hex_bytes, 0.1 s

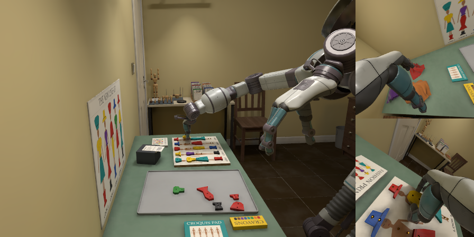R 53 616 1741, 0 100 3, -4 -3 100, 25, tips 24 27 134, 25 90 135, 9 55 79. L 277 242 640, -2 100 -1, 93 3 36, 119, tips 22 14 152, 30 -130 154, 6 -130 154. Base. Camera 645, -1 26 96, 100 2 0

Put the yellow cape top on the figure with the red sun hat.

800800800800800800EAC800800800800800800800800800800800800800800800000800800800800800800800800800800800800
